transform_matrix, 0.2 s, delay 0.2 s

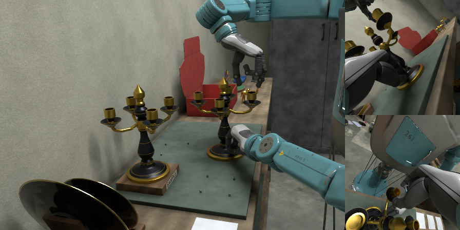R 366 -24 234, 0 0 -100, -94 33 0, 26, tips 15 18 124, 15 75 126, 6 43 74. L 406 19 40, 41 -51 -76, -48 59 -65, 0, tips 13 -45 122, 19 -52 126, 4 -50 125. Camera 288 810 408, 34 -89 -30, -94 -33 -8
right matrix: -0.329 -0.944 0.001 0.366 -0.944 0.329 -0.005 -0.024 0.004 -0.003 -1.000 0.234; gripper: 0.026; thumb: 0.015 0.018 0.124; index: 0.015 0.075 0.126; middle: 0.006 0.043 0.074
left matrix: -0.777 -0.476 0.412 0.406 -0.630 0.590 -0.505 0.019 -0.003 -0.652 -0.758 0.040; gripper: 0.000; thumb: 0.013 -0.045 0.122; index: 0.019 -0.052 0.126; middle: 0.004 -0.050 0.125

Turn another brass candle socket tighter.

right matrix: -0.330 -0.944 -0.001 0.360 -0.944 0.330 -0.001 -0.018 0.002 0.001 -1.000 0.220; thumb: 0.015 0.019 0.124; index: 0.015 0.076 0.126; middle: 0.006 0.043 0.073
left matrix: -0.775 -0.485 0.405 0.407 -0.632 0.595 -0.497 0.019 0.001 -0.641 -0.767 0.031; thumb: 0.016 -0.057 0.117; index: 0.019 -0.038 0.120; middle: 0.005 -0.045 0.123
